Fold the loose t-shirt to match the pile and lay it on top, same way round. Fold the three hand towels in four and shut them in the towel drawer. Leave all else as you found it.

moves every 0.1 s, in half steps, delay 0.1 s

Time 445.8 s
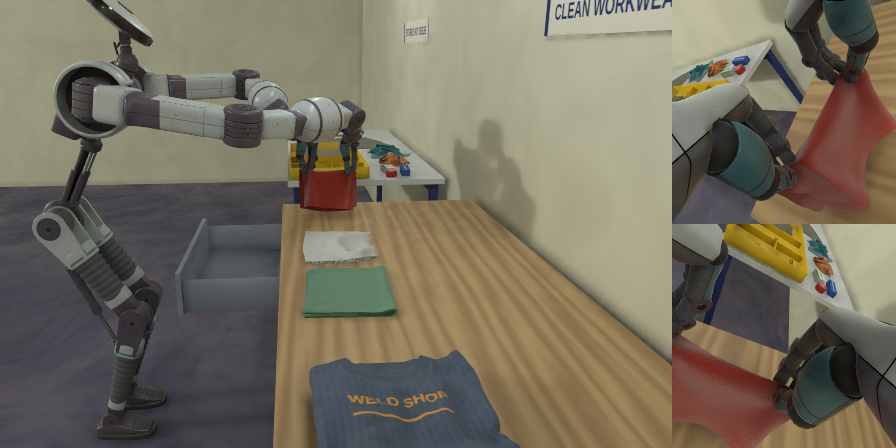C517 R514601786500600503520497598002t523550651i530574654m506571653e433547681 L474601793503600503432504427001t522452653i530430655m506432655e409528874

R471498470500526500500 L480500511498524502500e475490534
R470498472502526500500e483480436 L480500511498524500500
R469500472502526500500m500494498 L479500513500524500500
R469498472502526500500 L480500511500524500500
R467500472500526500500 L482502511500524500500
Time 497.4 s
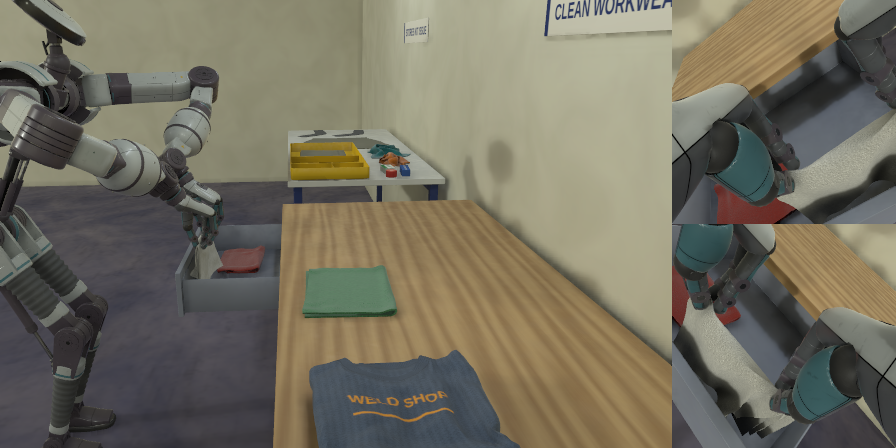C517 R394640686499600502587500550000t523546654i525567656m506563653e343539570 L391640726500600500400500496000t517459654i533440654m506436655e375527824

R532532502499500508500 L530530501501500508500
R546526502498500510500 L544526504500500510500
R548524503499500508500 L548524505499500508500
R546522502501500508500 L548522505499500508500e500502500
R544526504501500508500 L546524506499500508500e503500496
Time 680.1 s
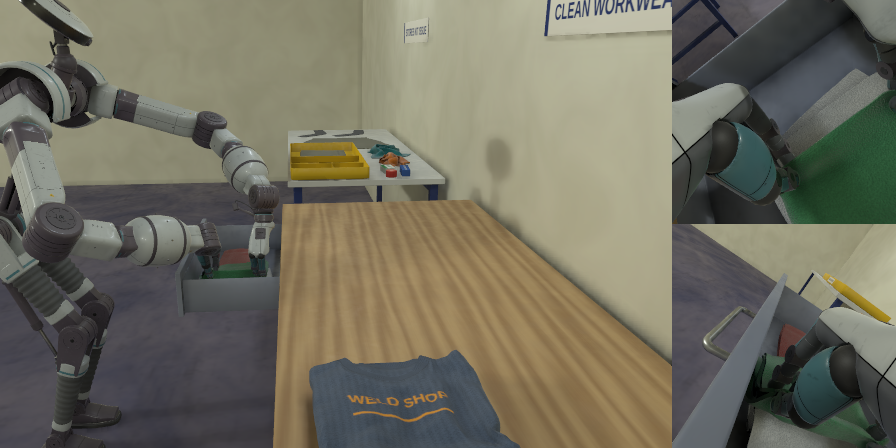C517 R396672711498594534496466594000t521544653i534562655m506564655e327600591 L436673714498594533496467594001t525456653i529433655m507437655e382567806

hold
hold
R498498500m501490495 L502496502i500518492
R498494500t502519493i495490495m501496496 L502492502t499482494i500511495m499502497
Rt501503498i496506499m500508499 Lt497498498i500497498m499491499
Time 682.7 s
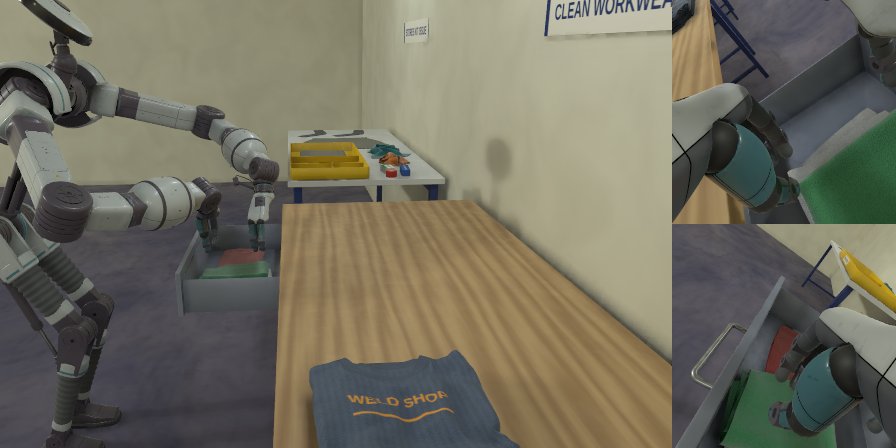C517 R396646711500599512496488599027t521534653i530581654m506582654e338585587 L436647715500600508496492600027t522465653i530418655m506418654e377561826

R500436510490500500500 L500434510488500500500e489482533
R501448508492500501500 L499448508490500502500e490490527
R499462506494500501500 L501462506492500501500
R502480502496500499500 L501478504
R502490500
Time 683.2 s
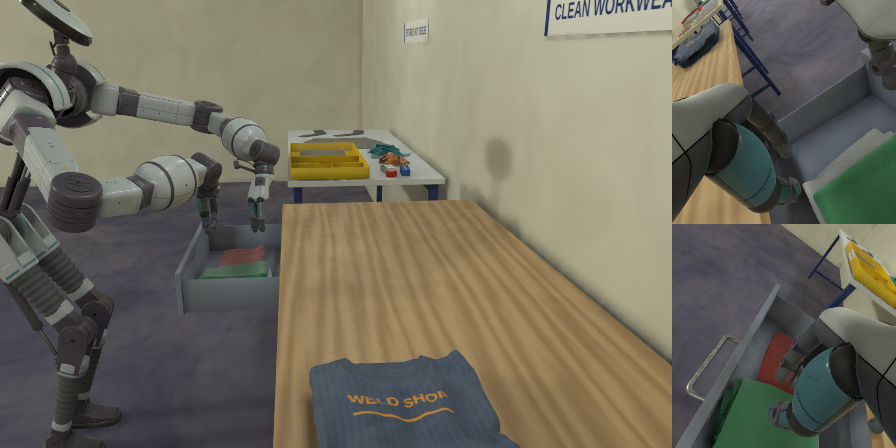C517 R396632714500600504496496600027t521534653i530581654m506582654e344580589 L436632717500600497496503600027t522465653i530418655m506418654e374557834

L500502500500500502500
hold
hold
hold
Re495512505
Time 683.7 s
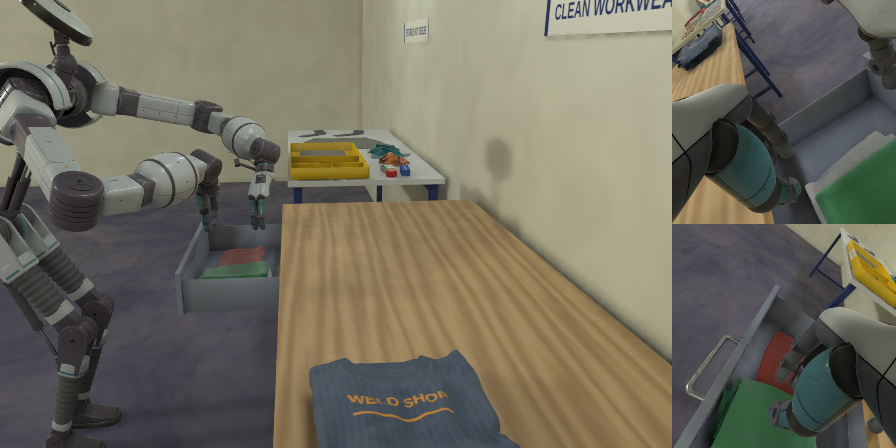C517 R396631714500600503496497600027t521534653i530581654m506582654e345580589 L436631717500600497496503600027t522465653i530418655m506418654e374557835

Re488532510
Re483544516
R500502502e481548517
Re481546519
Re481548521 L500500500
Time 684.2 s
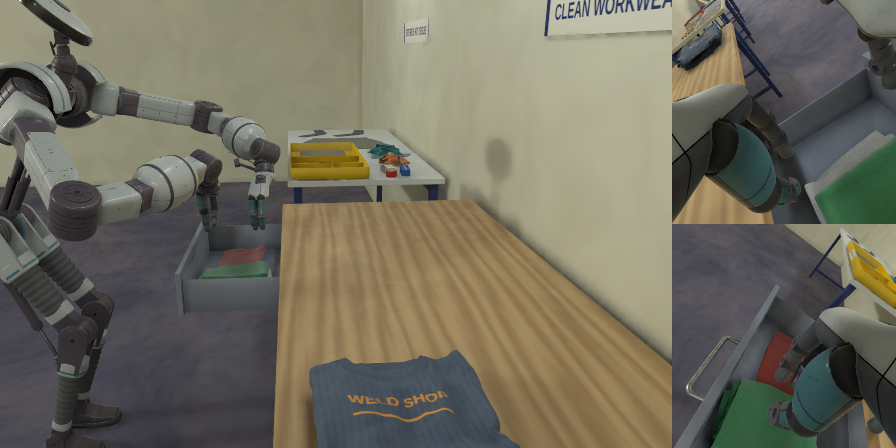C517 R396631714500600504496496600027t521534653i530581654m506582654e342587591 L436631717500600497496503600027t522465653i530418655m506418654e374557835

Re480548523
R500500500e482548526
Rt500502500i500498500m500498500e480544523 L500498502t500502500i500498500m500498500
R494500499502504498500t500505500i500495500m500495500 L497496508498498500500t500506500i500495500m500494500
R488496500505506497500t500505500 L495490517498494500500t500509500i500491500m500491500
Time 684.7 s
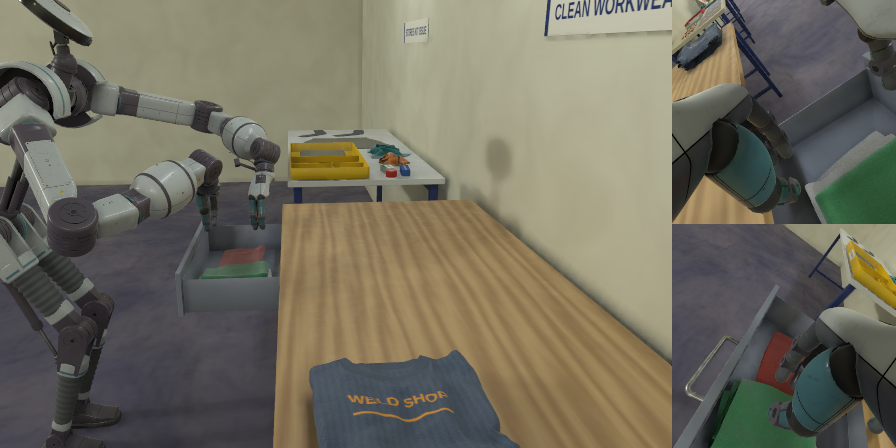C517 R396631714500600504496496600026t521535653i530581654m506581654e336599597 L436631717500600497496503600028t522466653i530418655m506418654e374557835

R482496499507510495500t500505500i500495500m500495500 L490490525498492500500t500511500i500490500m500490500
R476498498511512494500t500505500i500495500m500495500 L489484531496492499500t500511500i500489500m500490500
R472498498513514492500t500505500i500495500m500495500 L488482537494490499500t500511500i500489500m500489500
R470496497516516490500t500505500i500495500m500495500 L487478543494488499500t500511500i500489500m500489500
R466496499516518490500t500505500i500495500m500495500 L485476546494486499500t500511500i500489500m500489500e465482557
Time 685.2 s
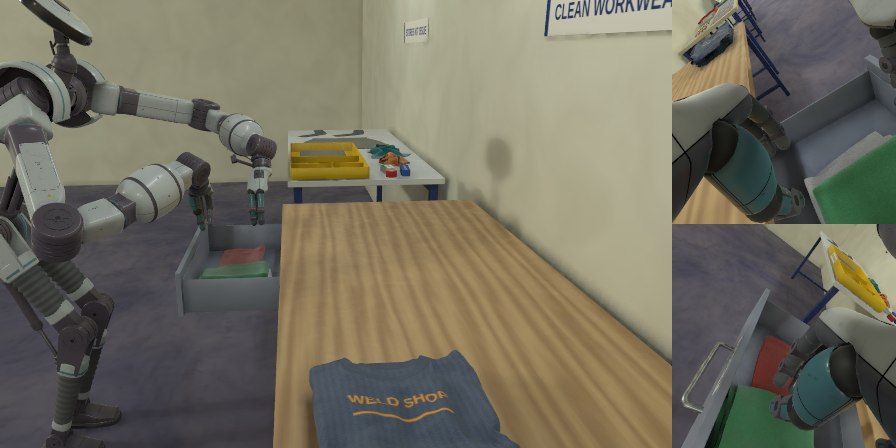C517 R392630714505599511504489599010t522543653i530573655m506573654e327601592 L434628724501600494489506599058t521481654i530403655m505403654e369556843

R462496498518520489500t500505500i500495500m500495500 L484474550494484499500t500511500i500489500m500489500e461480559
R460496498518522489500t500505500i500494500m500495500 L484472554492484499500t500511500i500489500m500489500e456482560
R460496498520522489500t500501500i500499500m500499500 L481472556492484499500t500511500i500489500m500489500
R460500500520522489500t500508498i500495498m500497499 L479474556492484499500t500512500i500490500m500489500
R459502502520522487500t501517494i500488496m500494498 L478476553494484499500t500511499i500491500m500489500
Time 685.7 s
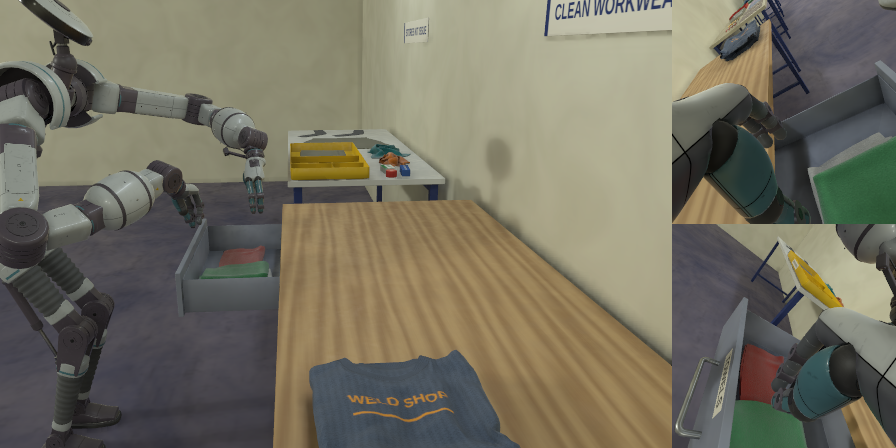C517 R382629714519595526522471593000t522549654i530566655m506566654e304601582 L430620738504599487474513596097t521500654i530383655m505383654e356551861

R461506504520522487500t503525490i499483493m501491496 L476478553494484499500t500510498i500494500m500489500
R463508506520522489500t502516494i499488495m501496498 L474480553492484497500t500508499i500496500m500492500
R466512509518522489500t501508498i499493498m500499500 L474482549491482495500i500495499e439484553
R468516511518522487500t501500499i500498499m499502501 L475486547491480493500
R470520514518522487500i500498500 L471486546491480493500
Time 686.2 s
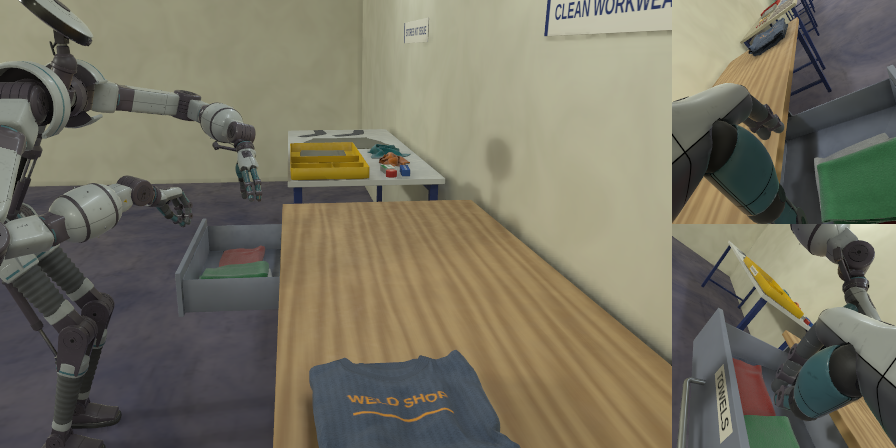C517 R374630716533588535534454582000t521553653i530565655m506562653e285606582 L424615750509598482462520590119t521514652i530373654m505370655e344549873

R472522514518522487500t500500499i501499499 L466490549491480493500
R473526516518522489500t500502499i501498499 L464486551491478493500
R475530518518522489500i500498499m501500500 L464486551491478493500
R477534521518524489500 L464488551491480491500
R477538521518524487500t501503500 L464488551491480491500
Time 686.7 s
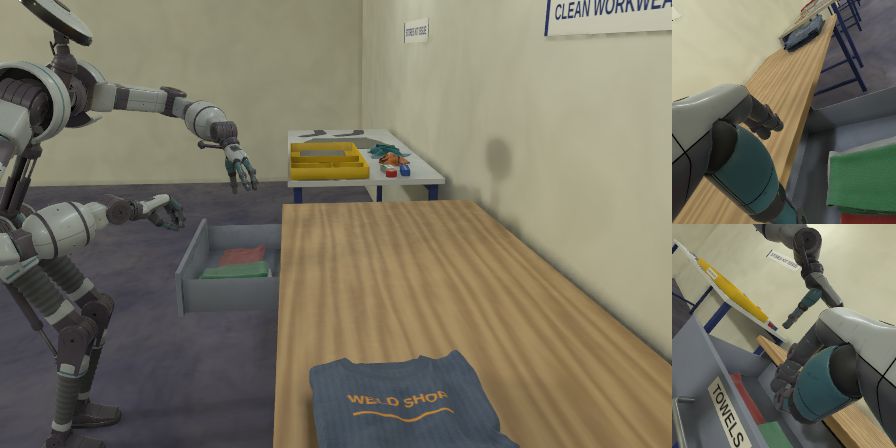C517 R367635720549577542542438566000t520551652i531565655m506564654e254618596 L416611762520595477447530579119t521514652i530371654m505370655e325547885

R476538523518524487500 L462488551491478493500
R476538523518524489500 L464486551491478493500
R478536523520522489500 L464488551491478491500
R480536523520522489500 L464488551491480491500
R483534522518522489500 L464488549491480493500
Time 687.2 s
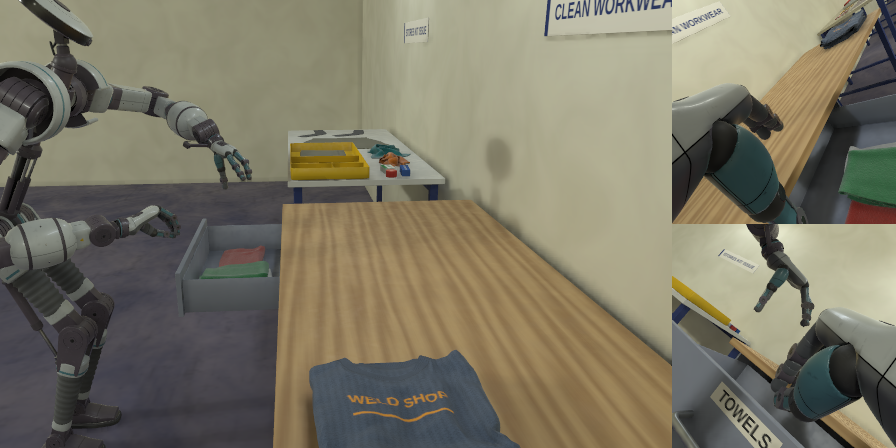C517 R362644725565564542546423545000t520551653i530565655m506564654e226624620 L407607776532591474436541565119t521514652i530371654m505370655e303547894

R485532520518524489500 L464488549491478493500
R487532518518522489500 L464490551491478491500
R489536521516520490500 L466490549493480491500
R497542522509512493500 L469488544493482493500
R503550523 L474490539493482493500
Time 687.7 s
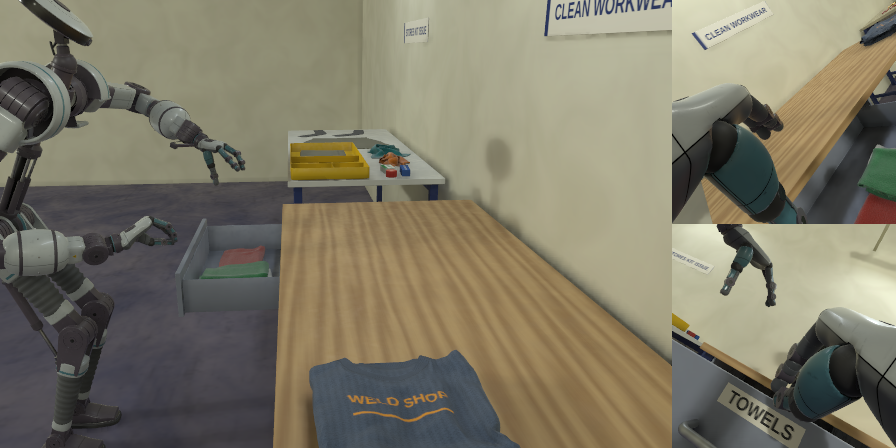C517 R358652730578550538544413523000t520551653i530565655m506564654e212626641 L398604789543586474429550549119t521514652i530371654m505370655e282542898

R514548516 L477492533493484493500
R519540511 L480492527495488495500
R517532509 L484494524496490497500
R513524508 L487496518496492497500
R508514503 L493498509498496498500
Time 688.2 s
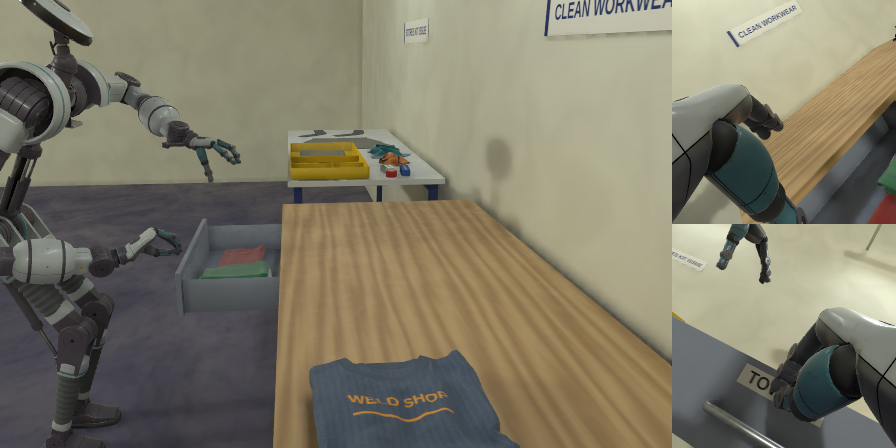C517 R361663734579548537544412520000t520551653i530565655m506564654e217630646 L393601797550583475426556537119t521514652i530371654m505370655e273532899

L497500504
hold
hold
R508500501
R516500502
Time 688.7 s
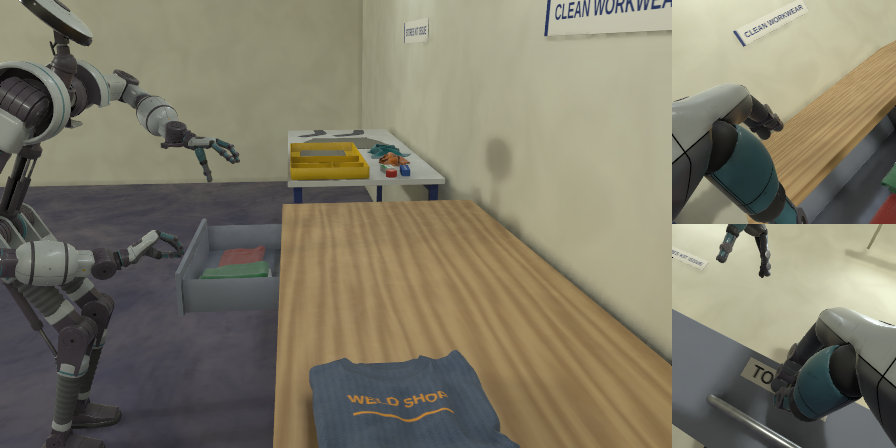C517 R362665734579548537544412521000t520551653i530565655m506564654e218631647 L392601798552582476426557535119t521514652i530371654m505370655e271531899

R520500501
R522500501
R522500501
R524500502
R524500502
